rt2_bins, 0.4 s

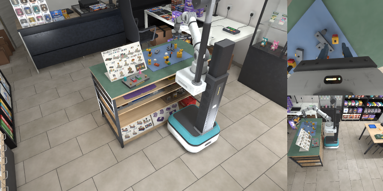R 699 -229 123, 0 0 -100, -52 -86 0, 44. Base. Camera -994 1189 1120, 66 -36 -65, -51 -86 -4

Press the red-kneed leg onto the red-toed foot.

0 127 128 82 129 129 124 145 128 128 128
